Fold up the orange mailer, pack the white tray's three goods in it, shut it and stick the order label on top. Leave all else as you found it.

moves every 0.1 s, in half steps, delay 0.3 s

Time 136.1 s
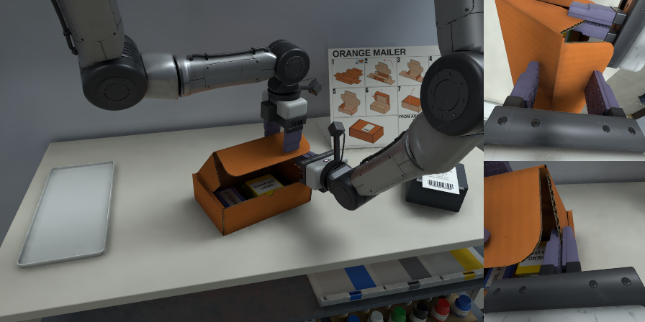C533 R534620439449514585586499551002e573545358 L522605431503600495550495414062e447553400

R500500500 L501502499
hold
R503500497 L501502499499500499503
R516496479 L502502496493500496500
R537492463 L504502493488500493500
R565492472 L503502494490500495500
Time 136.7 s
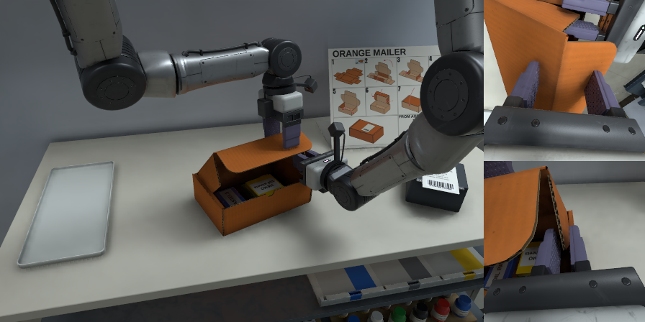C533 R534620439449514585586499551016e573545358 L523604430508599487549484414062e446553400

R582494497497500500540
R577498524485500492540
R557504537471498486540
R526508539454496480540
R505510534443496474540
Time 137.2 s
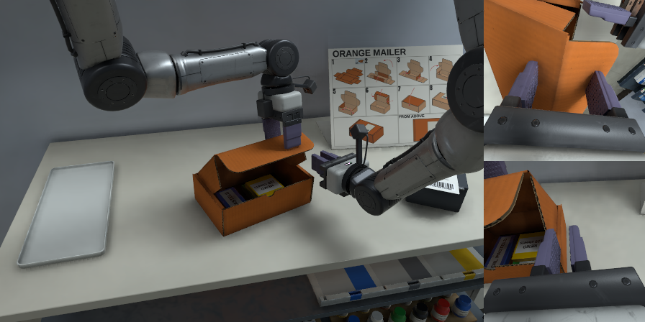C533 R547618434449514585586499551016e581542354 L523604430511597480548477416065e446553399

R493510528439496473540
R492508527437496474540
R492508527436494472540
R492508527429494468533
R495508527423494465500
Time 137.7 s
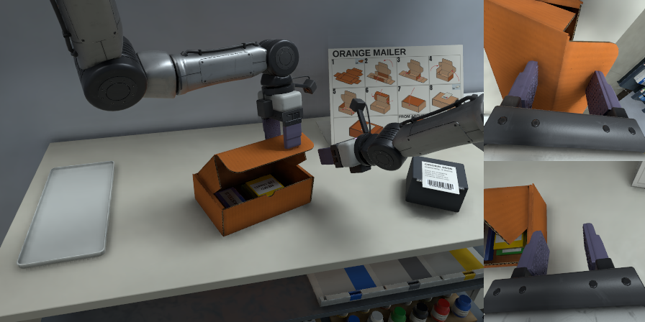C533 R553620444454558567584505553052e605537363 L523604430511597480549477416065e446553399

R494510522425492466500
R488516517432492471500
R477526502454494480500
R469536493478498491500
R478536488492500497500
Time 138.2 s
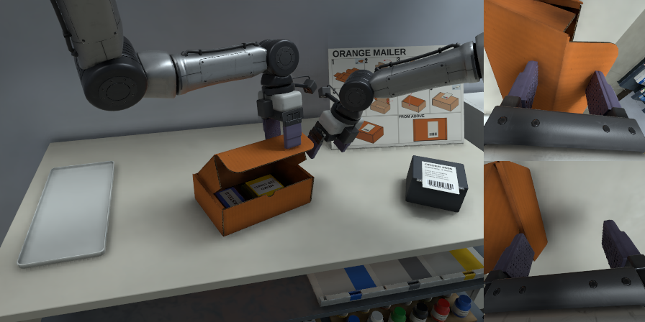C533 R551622451476596514585514551094e624537409 L523604430511597480549477416065e446553399

R489526497
R499520501
R499518501
R500514500
hold
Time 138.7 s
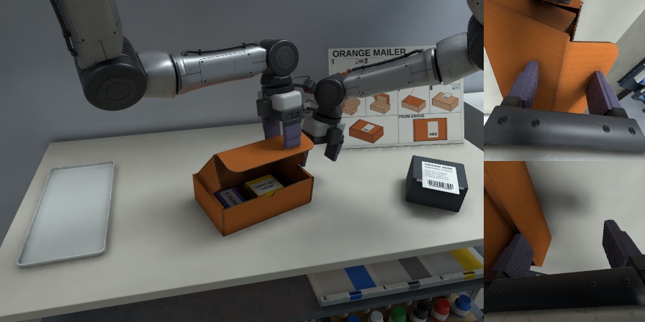C533 R547630450485599491585517549094e615544419 L523604430511597480549477416065e446553399

hold
L497504503512500507495
L494506505529500517489
L493512507544502524500
L494518505551502529480e511500503
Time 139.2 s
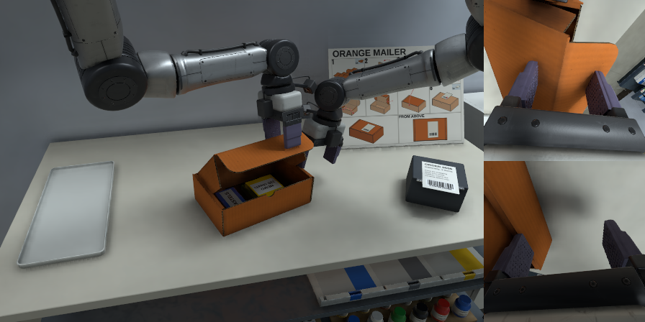C533 R546631450483598490585519549094e615544419 L523604430511597480549477416065e446553399

L497520500551500529500e520502501
L499522499547500527500
L499524496543500525500
L499522496540500523500
L499514499528500515500e527514467
